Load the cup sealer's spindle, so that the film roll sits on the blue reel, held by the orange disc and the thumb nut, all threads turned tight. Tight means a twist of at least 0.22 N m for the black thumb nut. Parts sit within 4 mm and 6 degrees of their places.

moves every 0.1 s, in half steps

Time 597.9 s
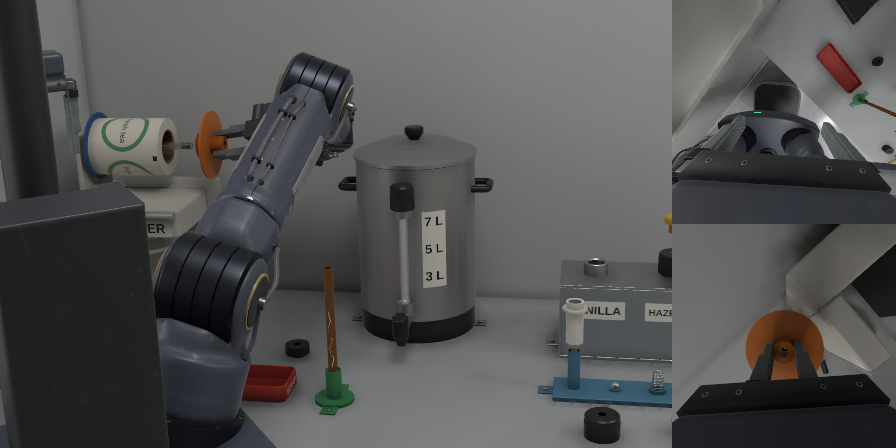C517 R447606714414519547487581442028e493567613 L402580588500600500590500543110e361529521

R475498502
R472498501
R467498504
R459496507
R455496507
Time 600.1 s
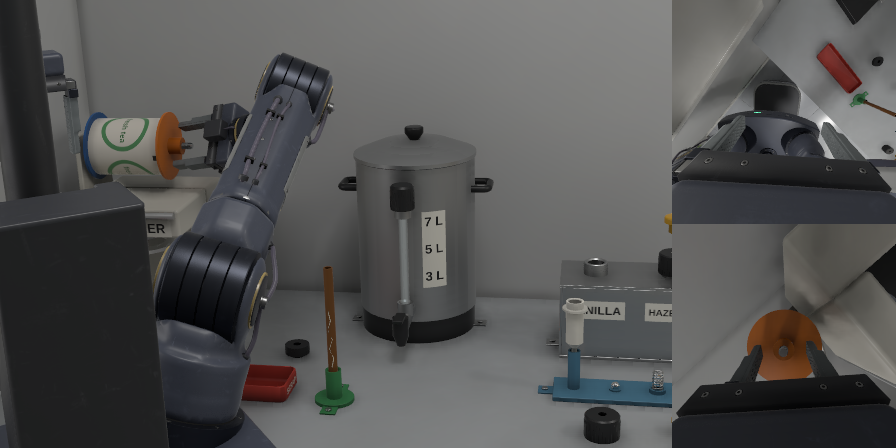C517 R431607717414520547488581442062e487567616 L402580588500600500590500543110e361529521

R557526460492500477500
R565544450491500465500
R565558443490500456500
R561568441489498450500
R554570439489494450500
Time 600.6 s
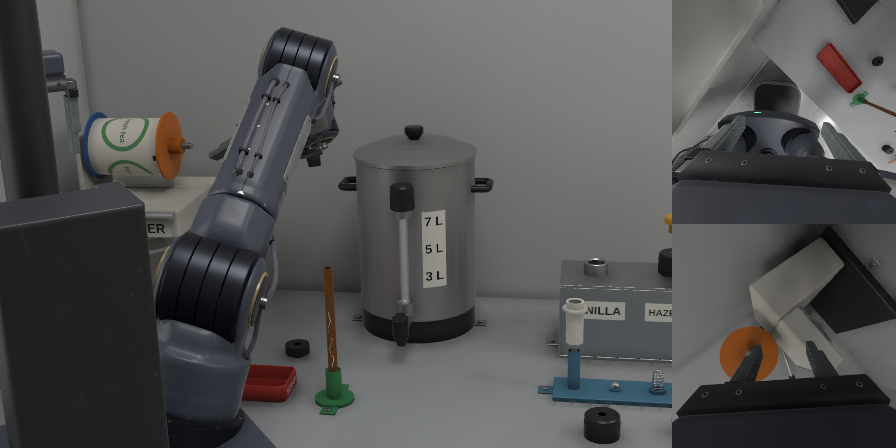C517 R448620704426551544514575436062e488557607 L402580588500600500590500543110e361529521

R554576437491490449500
R551576436491486449500
R550576435491484449500
R546574436490482452500
R546574434489480455500
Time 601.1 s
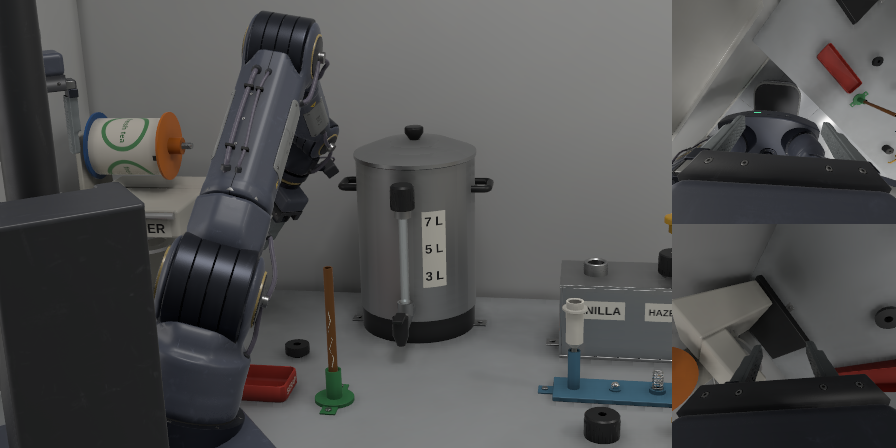C517 R462641687453583530554554435062e484551603 L402580588500600500590500543110e361529521

R544574435488478457500
R544574435485474456500
R541570439484474459500
R538564442484476463500
R534558448486478467500
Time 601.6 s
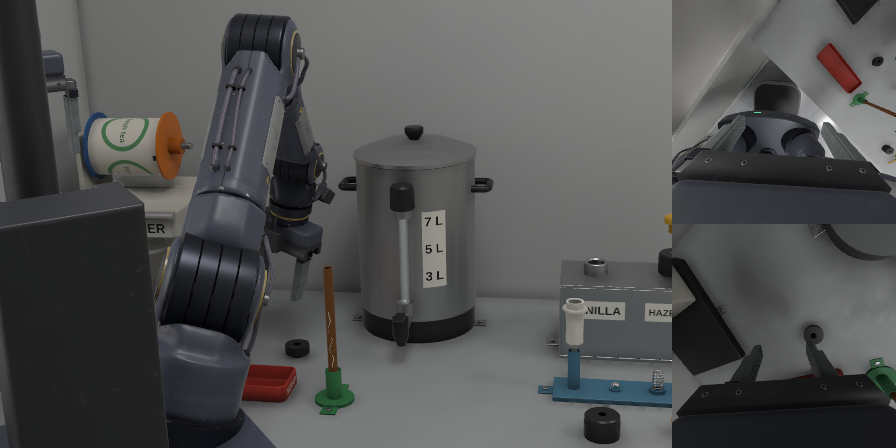C517 R474662670484598510582519446062e476551606 L402580588500600500590500543110e361529521

R529546461487482475500
R522536471489486481500
R515522478493492488500
R509512485495496493500
hold
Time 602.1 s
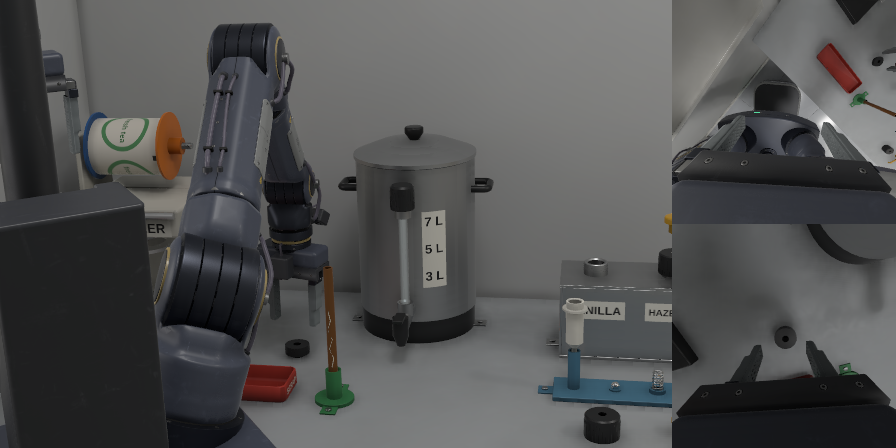C517 R480671663499600501589501455062e472554610 L402580588500600500590500543110e361529521

R499500498499498498500
hold
hold
hold
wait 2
R498506496500500500496
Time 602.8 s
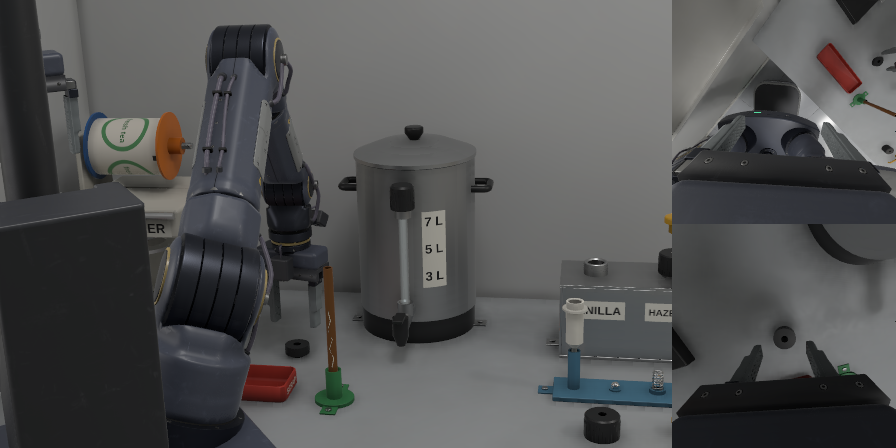C517 R480671663500600500590500456062e471555610 L402580588500600500590500543110e361529521

R498516496
R500532496
R501544497
R499544498
R499538498
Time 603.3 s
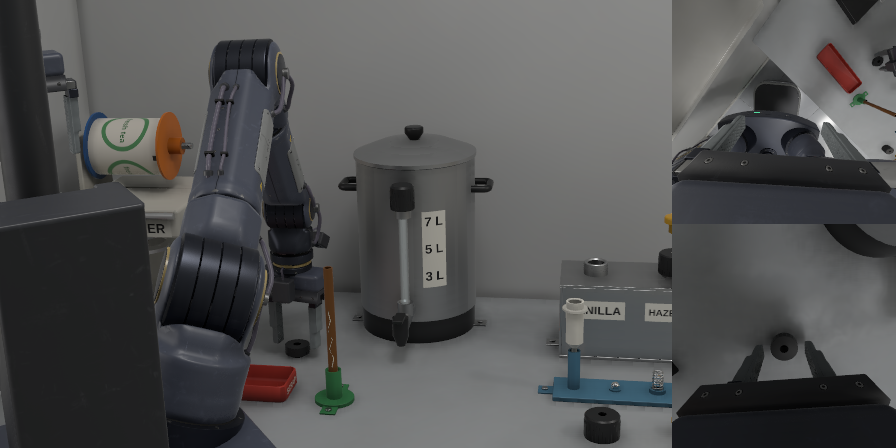C517 R480681663500600500590500456058e471560615 L402580588500600500590500543110e361529521

R499526498
R499514498
R498504496
hold
R499498498
hold
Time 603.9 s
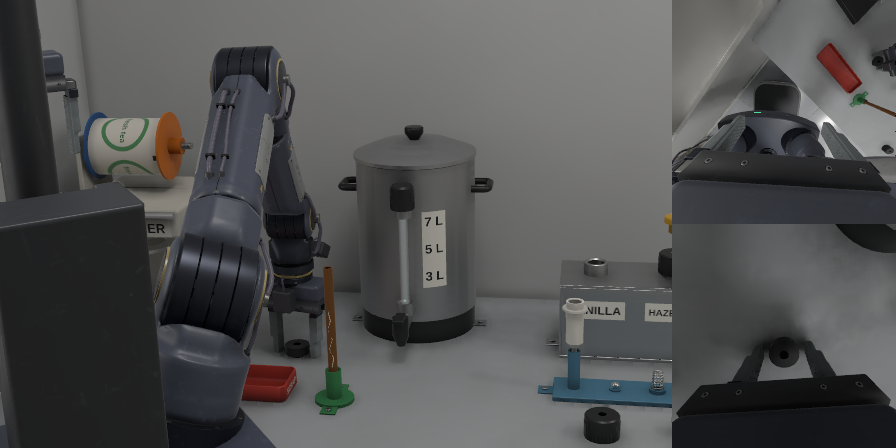C517 R480685663500600500590500456058e471563617 L402580588500600500590500543110e361529521

R499498498500500500475
hold
R499496498
R499494498
hold
hold
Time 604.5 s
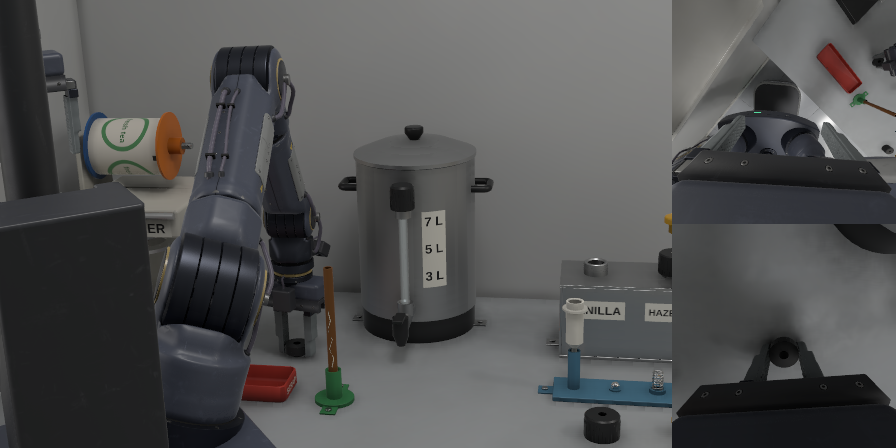C517 R480684663500600500590500456038e471563617 L402580588500600500590500543110e361529521

R499494498
R497484499
R494472502502498504500
R487456515503494512500
R478442529504488520500
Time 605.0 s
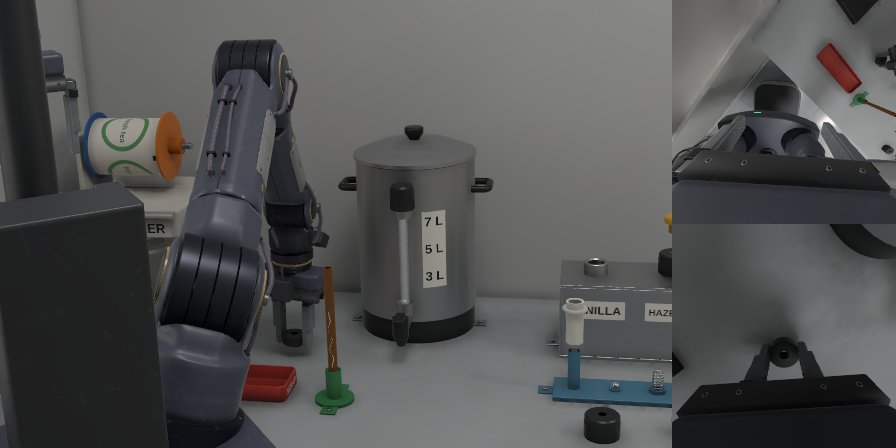C517 R478678665496600501591504458038e473560614 L402580588500600500590500543110e361529521

R466432541507482527500
R456426550511478535500
R451424552513478540500
R450422555516478541500
R449422553518480540500
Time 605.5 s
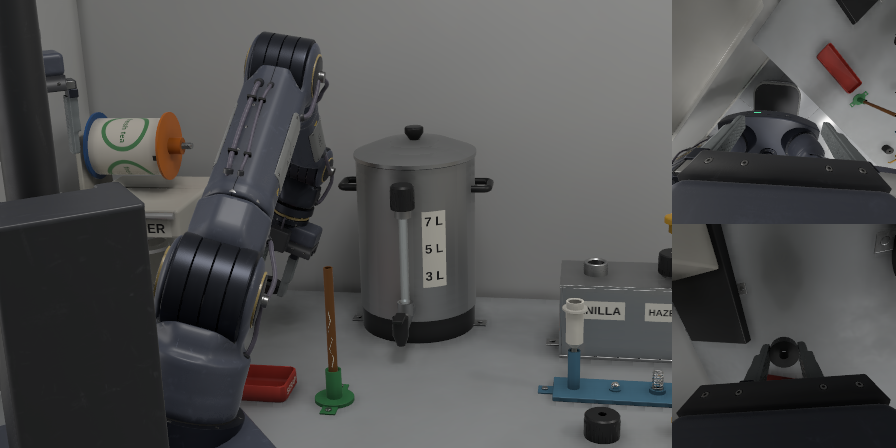C517 R467659679463593507590537478038e485559610 L402580588500600500590500543110e361529521

R447420549520482541500
R447416549520482541500
R451418548522484541500
R451418548523486542500
R450416546525488542500
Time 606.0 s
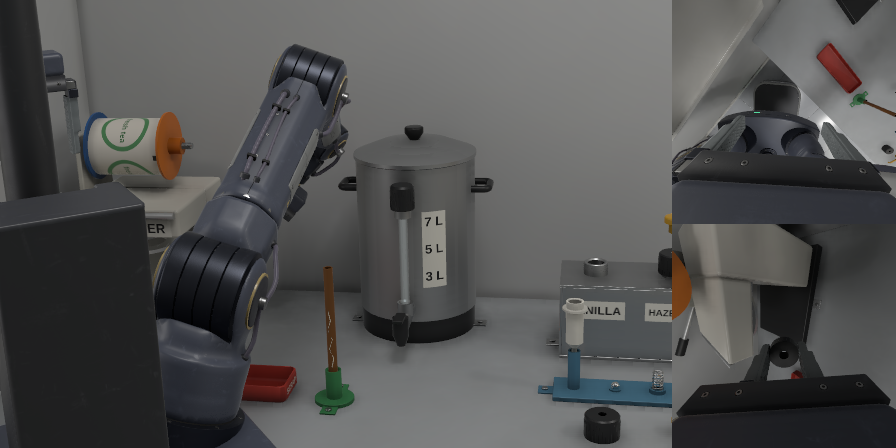C517 R453637693429569514570571503038e492565612 L402580588500600500590500543110e361529521

R452416545525490543500
R455416548528492544500
R461424545527492543500
R465428544527494543500
R472440541526496541500
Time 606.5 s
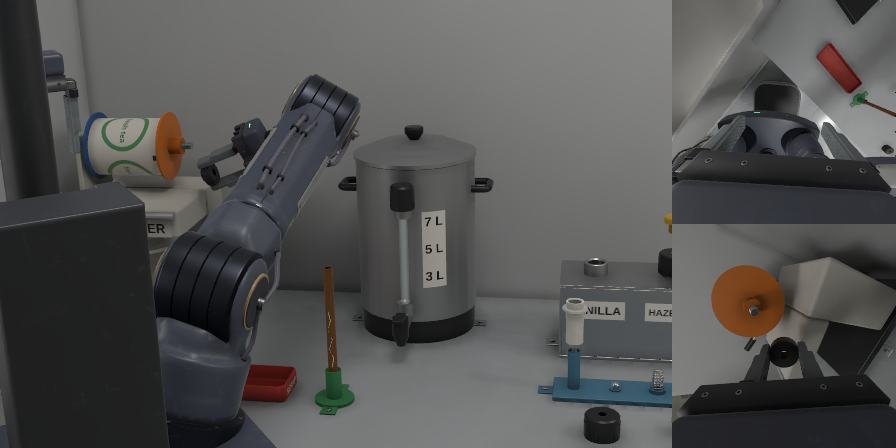C517 R442615706407531520536589528038e495577618 L402580588500600500590500543110e361529521

R480448539525498537500
R488464532522500530500
R491474524517500525500
R494486516512500517500
R497492508507502510500
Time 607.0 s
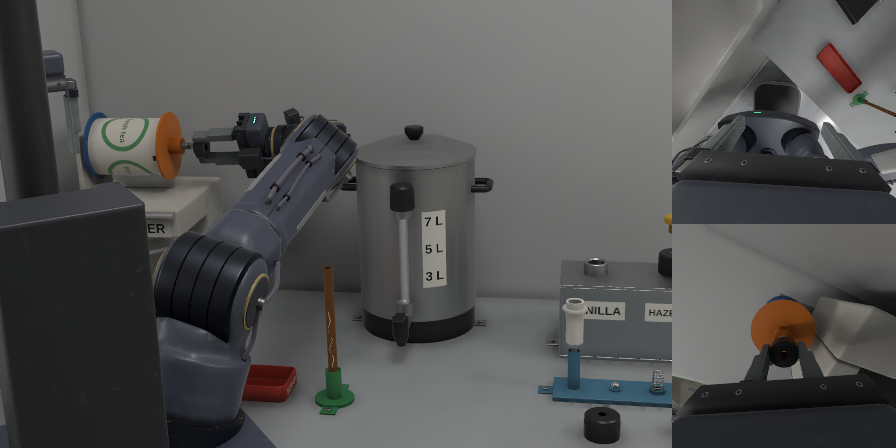C517 R439607715402502522512589545038e493592624 L402580588500600500590500543110e361529521

R498494501
R499496498
hold
hold
hold
hold
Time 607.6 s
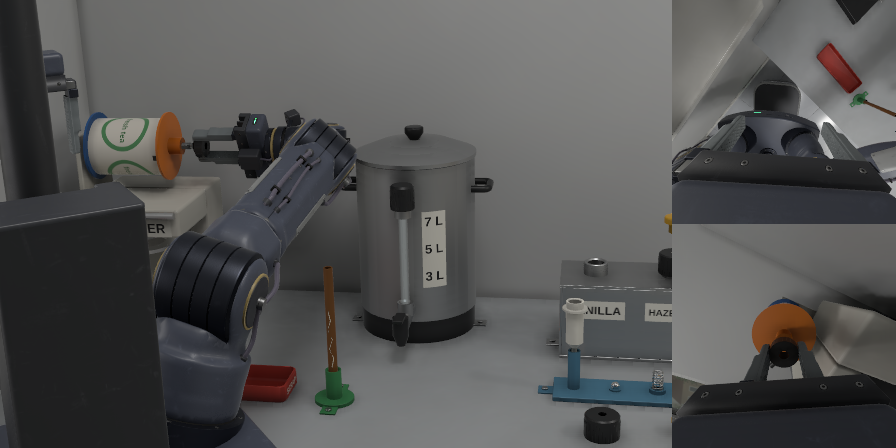C517 R438606715403500523511588545038e493593625 L402580588500600500590500543110e361529521

R494498496
R490496498502498499500
R488496498
R488498498
R488498498
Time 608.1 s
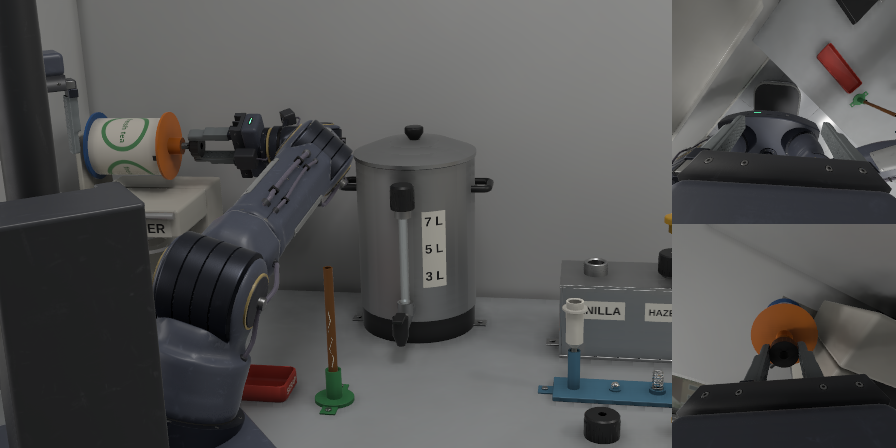C517 R436606716402500522510588546038e492593625 L402580588500600500590500543110e361529521

R488498498
R488498498
R490498498
R491498500
R491498500
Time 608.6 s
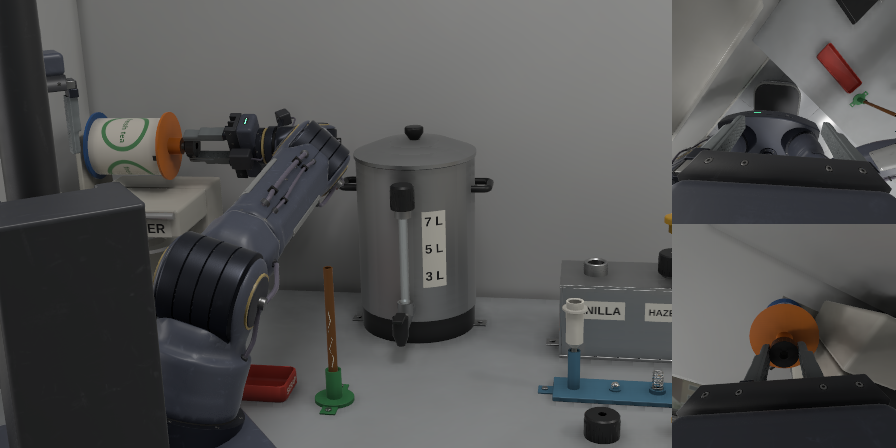C517 R434606716402500522510588546038e490594626 L402580588500600500590500543110e361529521

hold
R491498500
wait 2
R491498500486500504500
R491498500470500506500
R491498500450500511500
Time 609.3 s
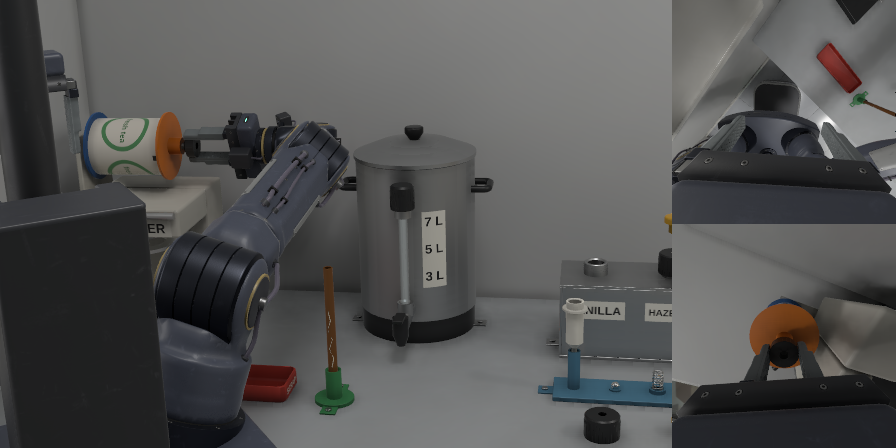C517 R434606716402500522508593536038e490594626 L402580588500600500590500543110e361529521

R491498500431500517500
R491498500411500521500
R491498500397500523500
R491498500391500526500
R493498499391500526500
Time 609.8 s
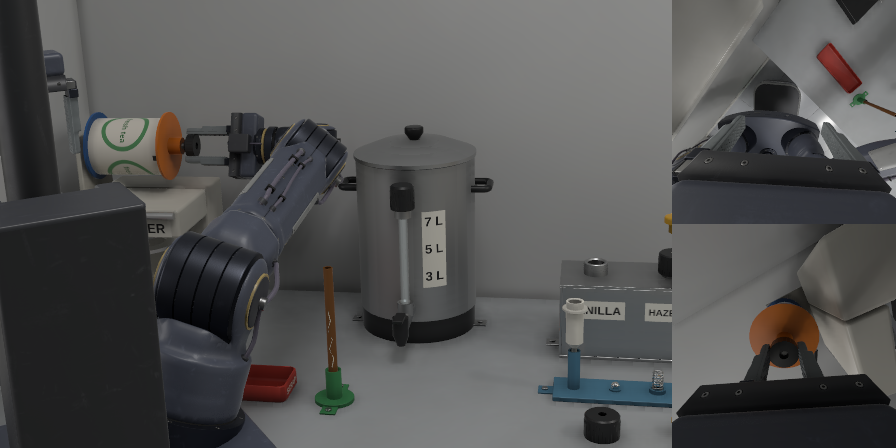C517 R434606716402499522489589456038e489593626 L402580588500600500590500543110e361529521

R493498499393500525500
R493498499393500525500
R493496499390500524500
R493496499390500524500
R493496499393500525500
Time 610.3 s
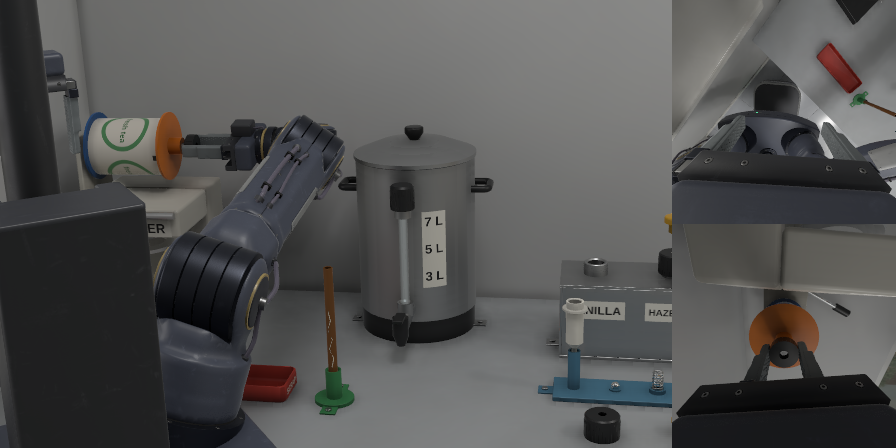C517 R434606716403500523477505403038e489591626 L402580588500600500590500543110e361529521

R495496498393500525500
R495498498391500526500
R495498498391500526500
R495498498393500525500
R495498498395500524500
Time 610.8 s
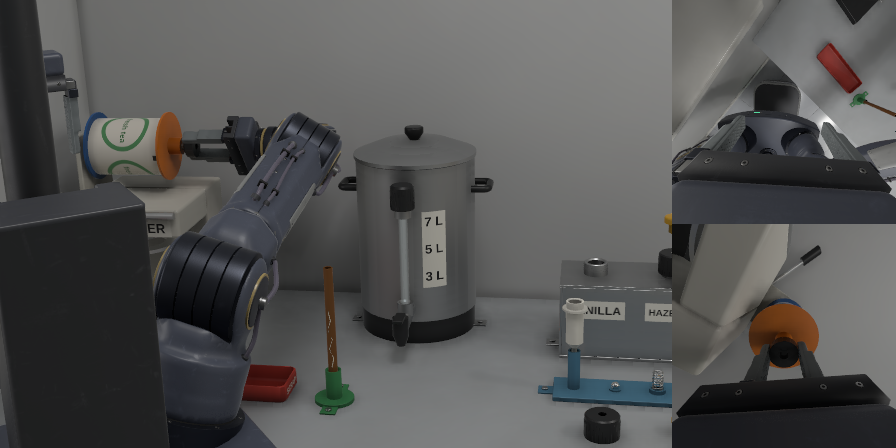C517 R434606716403500523487417446038e488590626 L402580588500600500590500543110e361529521

R495498498411500521500
R497498497435500515500
R497498497465500509500
R497498499488500503500
hold
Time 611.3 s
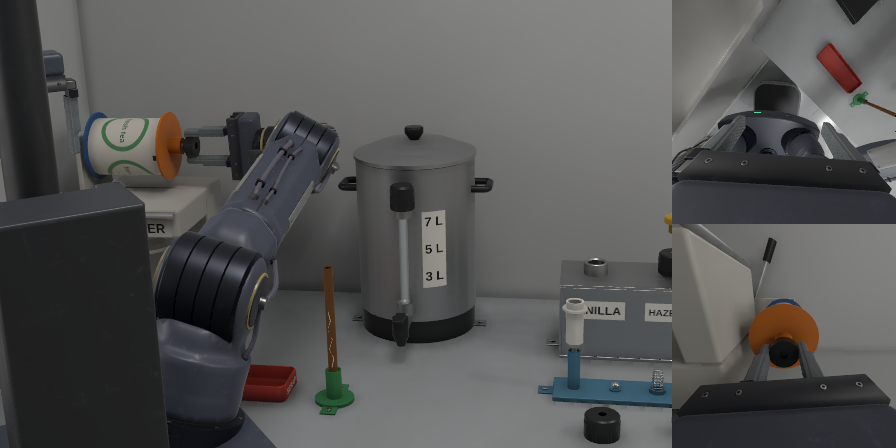C517 R434606716403500523498400493038e487590626 L402580588500600500590500543110e361529521

hold
R497498499504500498512
R497498499508500499500
R497498499516500497500
R497498499528500494500
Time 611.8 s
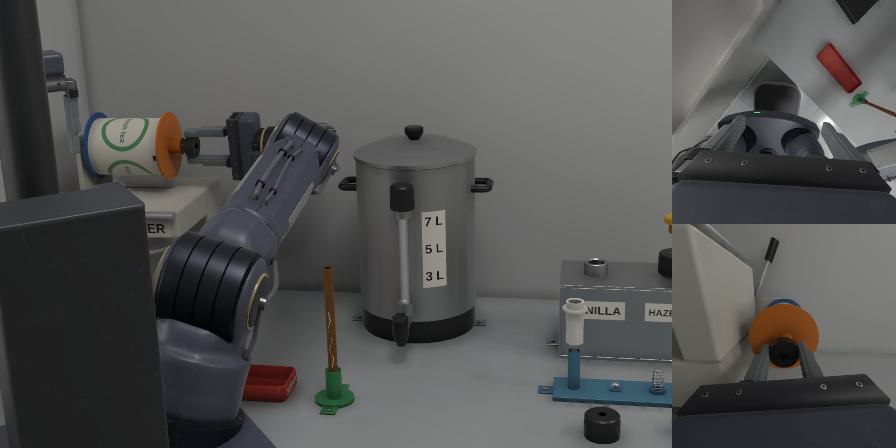C517 R434606716403500523497401487040e487590626 L402580588500600500590500543110e361529521

R497498497560500487500
R498496496593500477500
R500494496607500475500
R500496496607500475500e499502503
R498498496607500475500
